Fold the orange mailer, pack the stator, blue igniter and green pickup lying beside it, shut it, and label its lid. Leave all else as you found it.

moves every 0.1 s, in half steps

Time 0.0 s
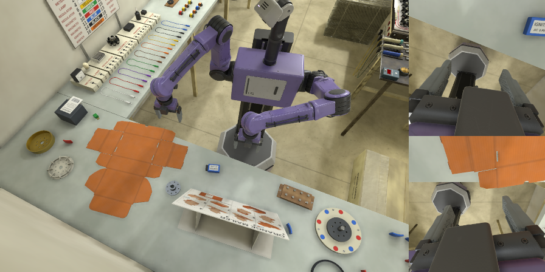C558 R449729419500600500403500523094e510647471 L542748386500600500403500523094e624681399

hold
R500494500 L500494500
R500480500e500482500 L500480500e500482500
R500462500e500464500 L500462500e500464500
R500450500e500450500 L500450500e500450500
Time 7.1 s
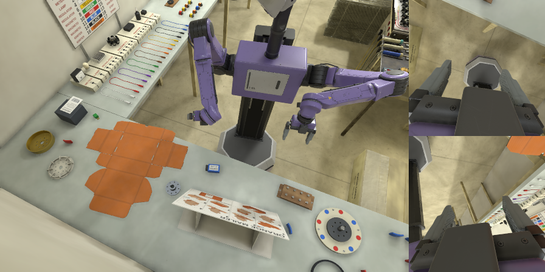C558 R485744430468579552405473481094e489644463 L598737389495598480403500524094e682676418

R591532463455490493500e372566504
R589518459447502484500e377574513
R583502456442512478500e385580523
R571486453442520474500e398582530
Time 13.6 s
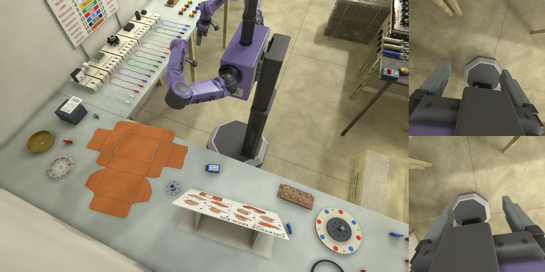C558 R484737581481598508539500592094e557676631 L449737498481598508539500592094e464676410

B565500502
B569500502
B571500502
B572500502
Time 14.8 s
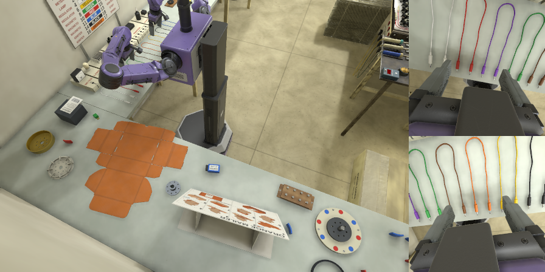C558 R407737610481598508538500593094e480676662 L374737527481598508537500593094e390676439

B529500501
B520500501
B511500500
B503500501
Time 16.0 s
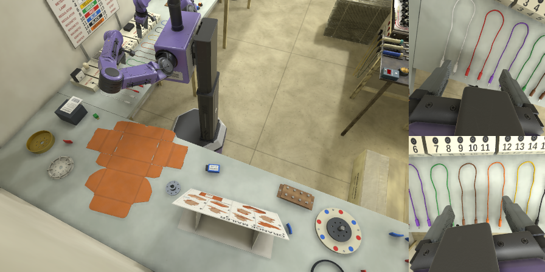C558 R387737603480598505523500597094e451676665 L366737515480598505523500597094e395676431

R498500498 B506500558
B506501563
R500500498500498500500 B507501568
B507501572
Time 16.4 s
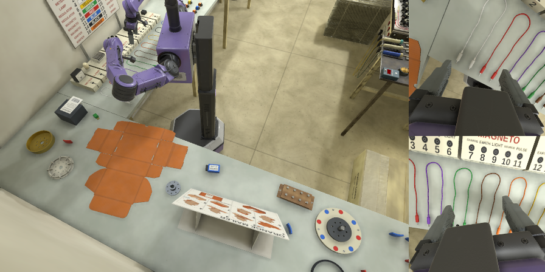C558 R373737587479598501505500600094e425676660 L369737497479598501505500600094e413676419

B507501575
B507501579
B508501582
R500498498 B509501584
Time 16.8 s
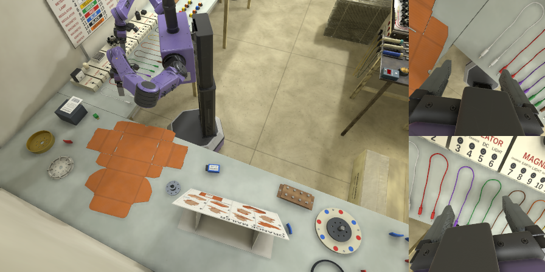C558 R361737564480598496481500598094e395676647 L377737476480598496482500598094e438676410

B509501585
B508501586
R500500500 B508501587
B508501587
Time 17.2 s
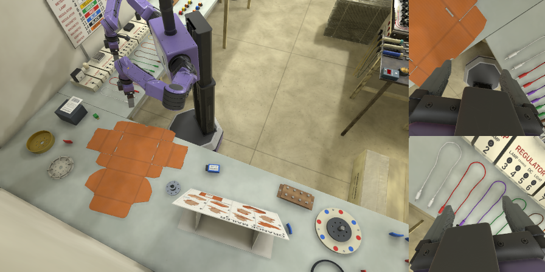C558 R354737536481598491457500590094e366676625 L392737455481598491458500591094e467676407

B508501587
B508501585
B508501584
B508501581
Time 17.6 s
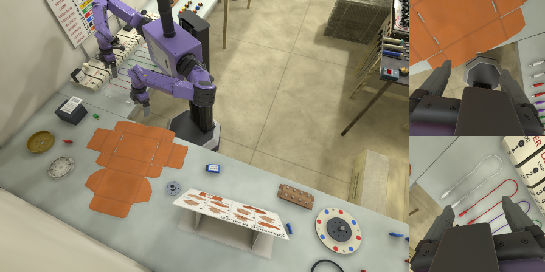C558 R354737508484598487436500577094e344676597 L411737439484598487437500577094e496676411

B508501579
B507501575
B507501572
B506501567
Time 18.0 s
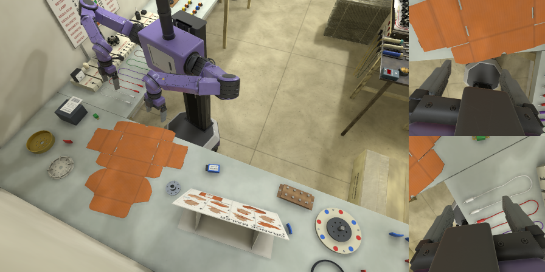C558 R360737483488598483420500561094e330676567 L432737429487598484421500561094e521676421

B506501562
B505501557
B505501552
R500500502 B504501546
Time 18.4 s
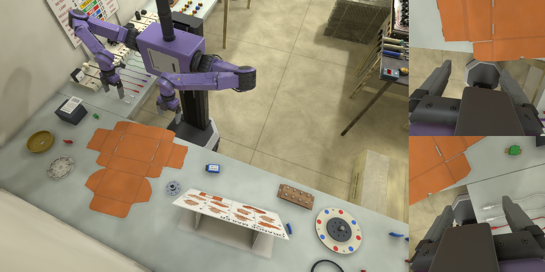C558 R369737466491598482411500546094e325676544 L448737424490598482412500547094e537676432

B504501540
R498500502 B503501534
B502501527
L498500500 B501501520
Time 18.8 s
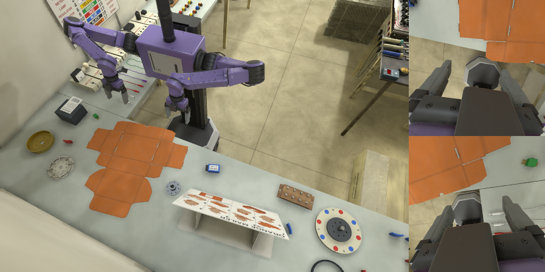C558 R375737456493598481407500537094e323676529 L459737423492598481407500537094e546676439

B501501513
R498498502500502500500
L498500500
hold
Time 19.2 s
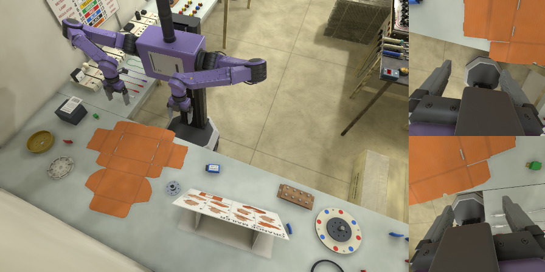C558 R376737454493598481406500535094e323676526 L461737423493598481406500535094e548676441

hold
hold
hold
R479514461504498500460 L487514467504498498460 B500500500
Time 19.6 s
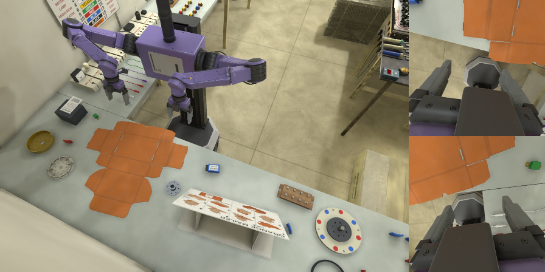C558 R376737454493598481406500535089e323676526 L461737423493598481406500535094e548676441

R460526425510494497460 L473528434510494497460
R444538396514492495460e509510431 L463540407514492497460
R439542388514492495460e510516425 L460542399514492497460
R439540388512494497467e516518421 L460542399514494497460e432514451
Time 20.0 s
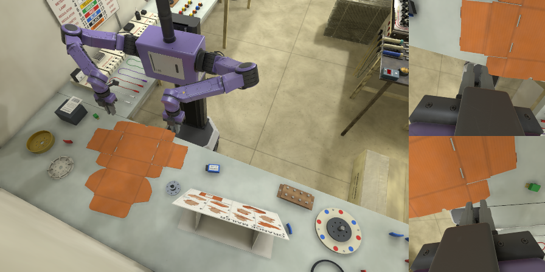C558 R367743437496599489405500531000e324678516 L454744407496599488405500531000e539675434

R442536392510494497500e522520418 L463538405512494497486e426518451
R442536394510492497500e528524414 L463540407512494497500e424524454
R442540392512492495500e531530411 L463542405512492497500e423528458
R442546392510494495500e539536409 L461550405510494497500e421534460
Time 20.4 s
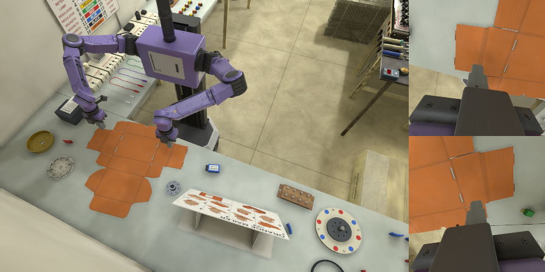C558 R356750418499600496404500527000e329681501 L447751390499600497404500527000e525679426

R444554394508494497500e545546408 L463556407508494497500e421542464
R446564400506496500500e548558414 L465564412
R451574405 L468570418502498500500
R453584411500498500500 L468576422
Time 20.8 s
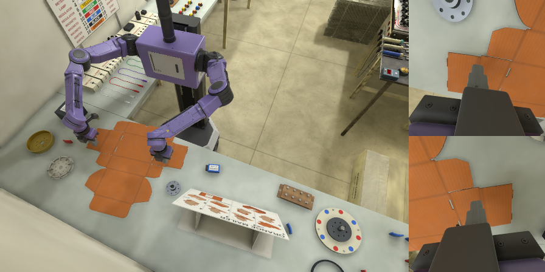C558 R346761400500600501403500525000e337691484 L441763375500600501403500525000e511687420

R456584419 L471574428
R470562444 L480552449
hold
hold
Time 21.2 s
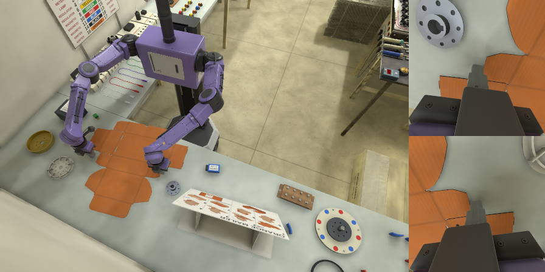C558 R341771391500600501403500525000e347701474 L438771366500600501403500525000e500695418

hold
L500498502
R500504498 L500504498
R500516498 L500516498
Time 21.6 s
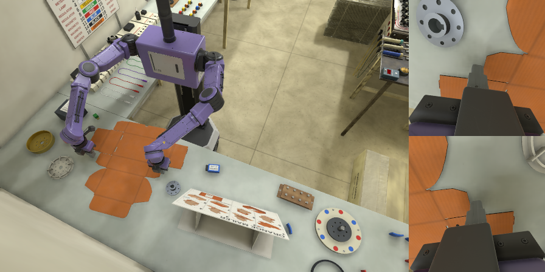C558 R342771391500600500403500525000e347701474 L438771367500600500403500525000e501695418

R500528500 L500528498
R500532502 L498532500
R502528500 L496528500
R510518497 L486518503e490516499
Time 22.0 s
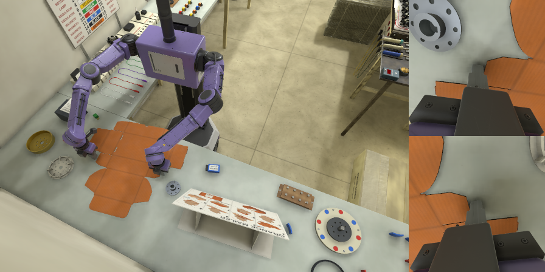C558 R342776391500600500403500525000e348704473 L437776366500600500403500525000e499697418

R520508495 L480508505
R520502495 L480502505
R512500495 L486500503
R510494495 L488496503
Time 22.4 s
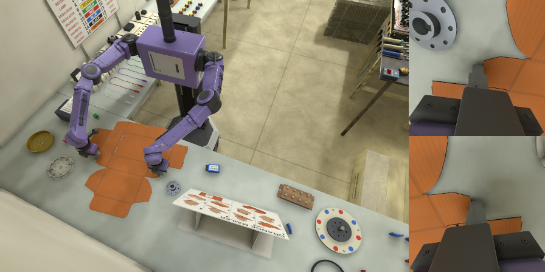C558 R343777391499600500403499525000e349704473 L436777367501600500403501525000e498699418

R510488495 L488488503
R512478497 L488478503
R516468499 L486466505
R520462497 L482462507
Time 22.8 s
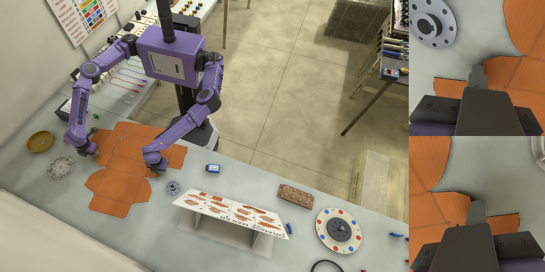C558 R344773391498600500403498525000e348702473 L435773367501600499403501525000e498697418

R522462494 L481462507
R526466494 L477466508
R522474494 L479472508
R498496500e492504505 L502494500
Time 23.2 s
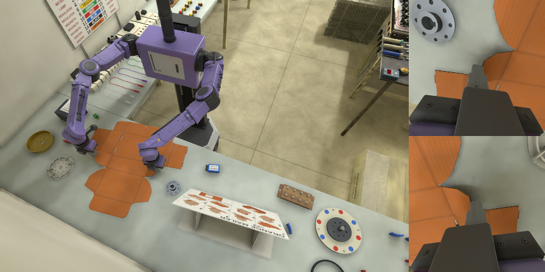C558 R346767390499600500403499525000e349699473 L433767368501600500403501525000e496694419

R470522506500500496500 L530520494
R467548509499500492500 L533548491503500508500e538524493
R480558503497500488500 L520558495503500512500e531538492
R506546500 L494546502e510532495
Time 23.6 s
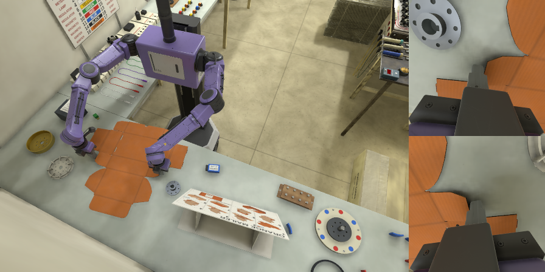C558 R342775391504600499403504525000e347703474 L437775367496600501403496525000e501697418

R518522495497500492500 L482522505501500508500
R522496494495500486500 L478496506503500516500
R518480497492500475500 L482480505506500528500
R522468496491500463500 L479468508509500537500
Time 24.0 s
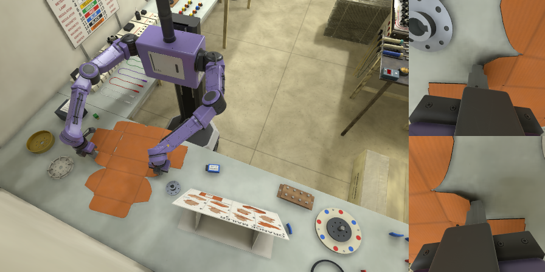C558 R345774390514599496404515525000e346705474 L434774367485599503404485525000e503699418

R528462494491500459500 L475462508511500539500
R537458491491500465500 L465458509509500533500
R543460489494500474500 L457458511508500525500
R553464486497500488500 L445462514503500514500
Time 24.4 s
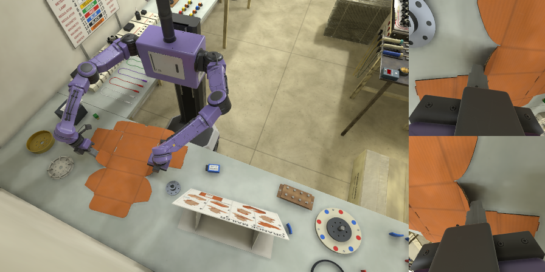C558 R351767389533594491409534523000e344705476 L428767369467594509409466523000e509700418

R557470486 L443468514500500504500
R557480486500500502500e511490491 L443480514e458496499
R551490488 L449490514500500498500e460504499
R549502488 L451502512
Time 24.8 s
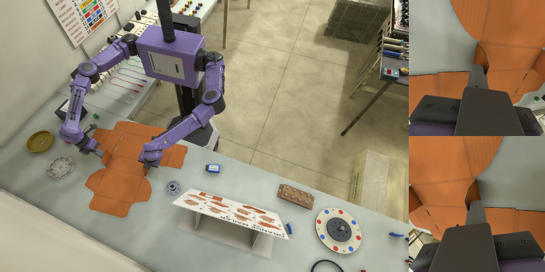C558 R360764386533594492409534524000e346703475 L418764371467594508409466523000e503699418

R549508488 L453510512
R545516489 L455518511
R541522489 L461522511
R531524492 L469524508
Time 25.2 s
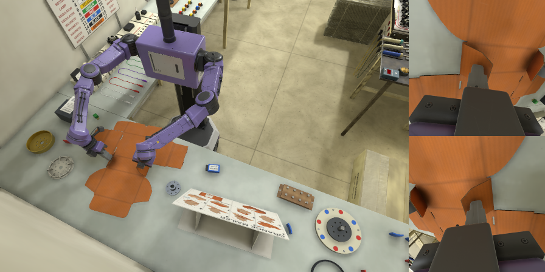C558 R368767384533594492409534524000e349704472 L411767373467594509409466523000e496700418

R524522494 L476522506
R514514497 L486514503
R506508500
hold
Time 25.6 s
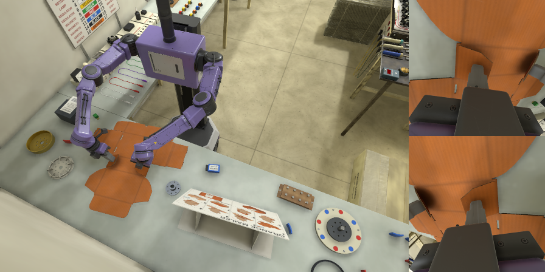C558 R371769384533594491409534524000e351705471 L408769374467594508409466523000e493702418

hold
hold
hold
R472474506500500504500 L528476494500500496500
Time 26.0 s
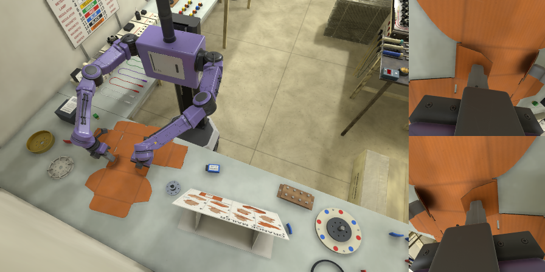C558 R371769384533594492409534523000e350705471 L408769374467594508409466523000e493702418

R445452514503500508500 L555452486497500492500
R423448520503500512500 L577450480497500488500
R425462522503500514500 L577464484497500484500e540472501
R437466517505500520500 L565466485497500480500e522476502
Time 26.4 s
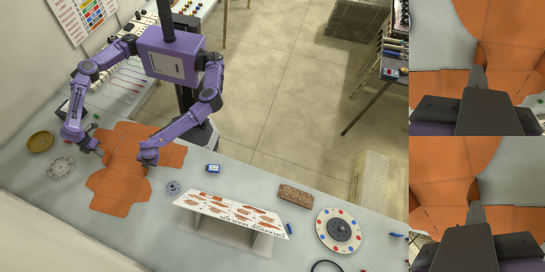C558 R358761387526596493407527524000e347700474 L421761371474596507407473524000e500696418

R457460513506500524500 L544460495494504476500
R493464519506500522500e493470511 L515464535493524481500
R528478530505500518500 L492478583491548489500
R551490536503500514500 L477490616491564493500
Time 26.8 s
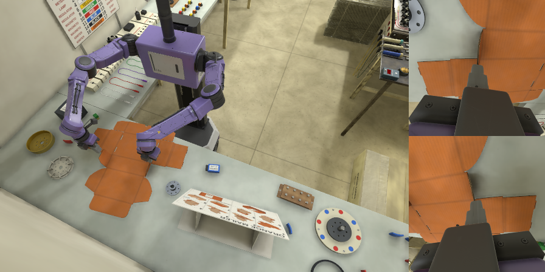C558 R358756391514599496404514525000e345695476 L423756379485599505410484541000e502691419

R557492538503500514540 L473494624492570495500e518484505
R557494538503500514540 L479500624494572494500e512490503
R557496538505500514540 L487504623494574494500e514498501
R557500536505500512540 L497512625494574494500
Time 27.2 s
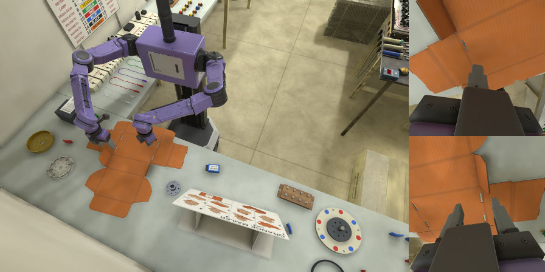C558 R368755397505600498403505525070e344689479 L420756401491599505437490577000e505688420

R557508536503500510539 L507516626494574494500
R552524530503500508500 L511518624494574496500e512498501
R548538524 L513520623494574496500e504504500
R539552517 L513522621494574494500e496506498
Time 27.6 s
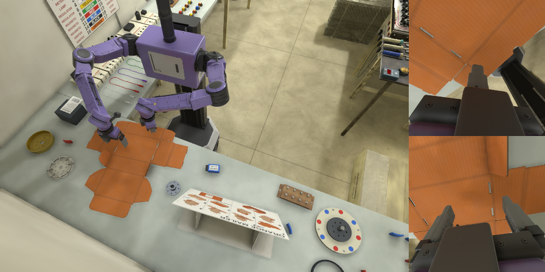C558 R377760403500600500403500525094e345686479 L422759423495600503478496597000e507687420

R533558514 L515528617494572494500e486510497
R531562514 L514548601494570494500e477524494
R529558512 L512568581496564494500e475538490
R521542508 L510558549498544496500
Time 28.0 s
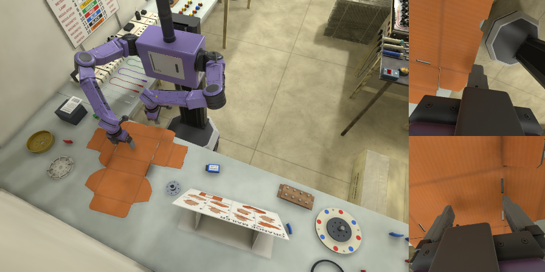C558 R383770405500600500403500525094e346690477 L425768440500600500520500598000e504691419

R508520501500500502500
R502504500
hold
L500500500500500500500
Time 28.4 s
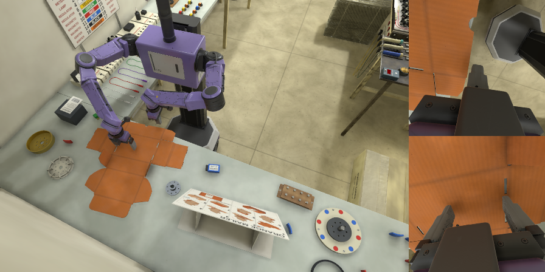C558 R383772405500600500403500525094e347690476 L425770442500600500525500597000e503693419

R500502500 L498502500
R500514500 L498516500
R500528502e496520498 L498530502
R498536502 L500536500
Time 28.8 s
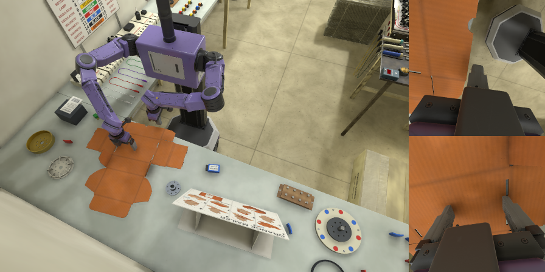C558 R383775405500600500403500525094e347691475 L425774442500600500525500597000e502695418

R498534502 L500530496
R498522500 L497518488
R500518502500500500500 L495508480
L495502480
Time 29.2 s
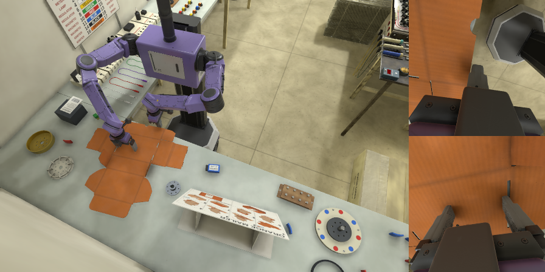C558 R383776405500600499403500525094e347693475 L424777440500600500525500597000e501697418

L495498486
L497492492
L497484492
L497474490e506490502
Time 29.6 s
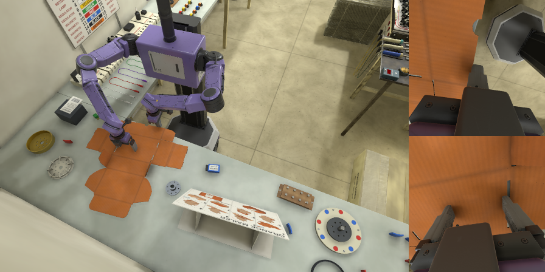C558 R383776405500600499403500525094e347693475 L424775440500600500525499597000e501696418

L495466488e510486501
L495460484e506482504
L495458480e508480503
L492458477
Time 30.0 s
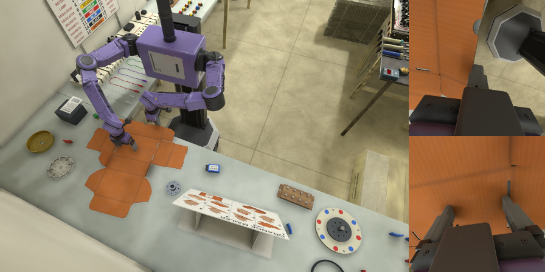C558 R383776405500600499403500525094e347693475 L424769438501600501525499597000e502694419

L492466479
L500490506
L507518534
L507548538492500503500e492516497
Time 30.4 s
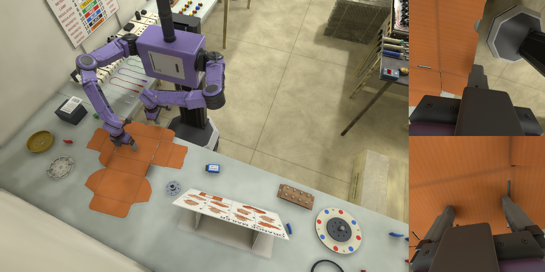C558 R383776405500600499403500525094e347693475 L425768440500600500525500597000e503691419

L503564520490500503500e488528495
L498550494490500503500
L494524478492500503500
L492496477486500505500
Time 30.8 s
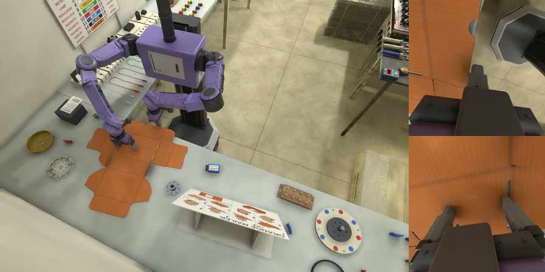C558 R383776405500600499403500525094e347693475 L424776440498600494525507597000e501695418

L494480478475500508500
L494466478465500509500e491462509
L494458470461500509500e491456511
R498520502 L491452461467500509500e499460510
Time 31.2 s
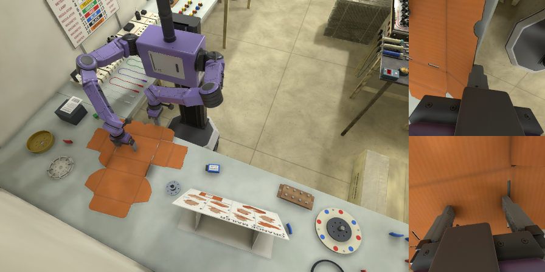C558 R383776405500600499403500525094e347693475 L424770437493596473524527593000e500690420

L488452449474500506500e507470508
L483456437
L481466427496498500500
L481480427502498500500
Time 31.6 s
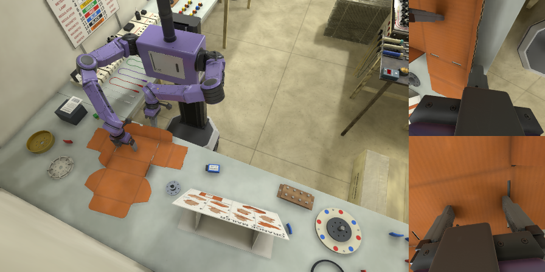C558 R383776405500600499403500526094e347693475 L421762427491594466523535591000e501685421

L483494433
L485504437e506522494
L485514437
L486522441
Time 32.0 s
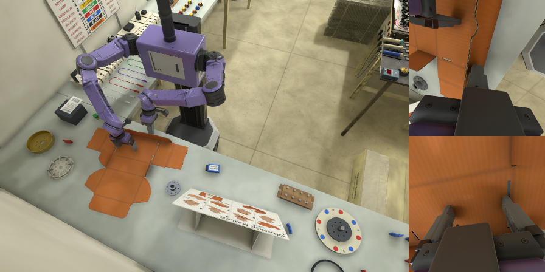C558 R383776405500600499403500526094e347693475 L418762417491594467523534591000e503688420

L488530449
L491530461
L494528470
L497520482
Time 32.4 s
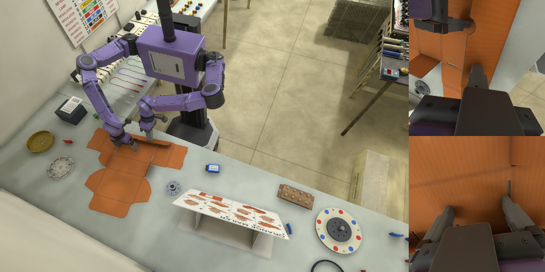C558 R383776405500600499403500526094e347693475 L417766410491594467523535591000e502691419

hold
hold
hold
hold
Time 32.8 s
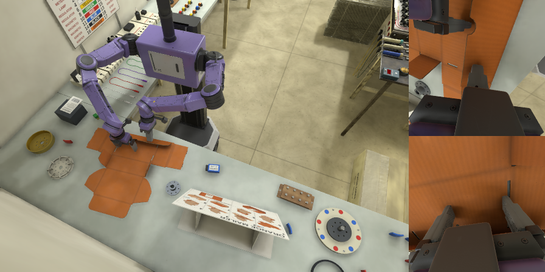C558 R383776405500600499403500526094e347693475 L417766410491594466523535591000e501691419

hold
L505484520510500495500e506494502
L513464545520502495500e510480505
L519456569531502492500e516478505
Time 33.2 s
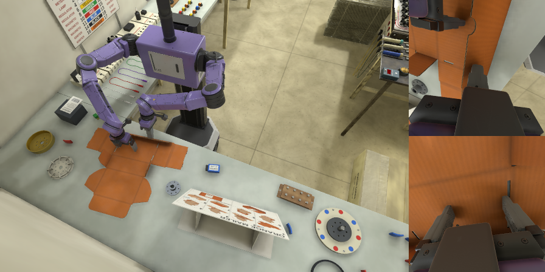C558 R383776405500600499403500526094e347693475 L418762415493596473524528593000e502690419

L520460575535502491500e512478505
L517458563535500489500e508480505
R498514502 L511448541529496492540e509476507
R496490502498506498500 L517452511520468502540e525472510
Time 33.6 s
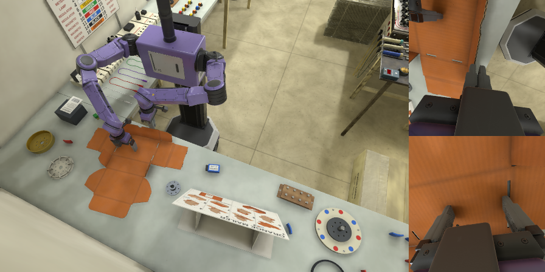C558 R383776405500600499403500526094e347693475 L421754425498600492524509597021e504686420

R494460500496516498500 L525464488513438511540e545474511
R492430501492524497500 L533478482505418518520e557478512
R492412503490526497500 L533484483501412518500e555478514
R489416509490530497500 L531492492501410518500e549476516
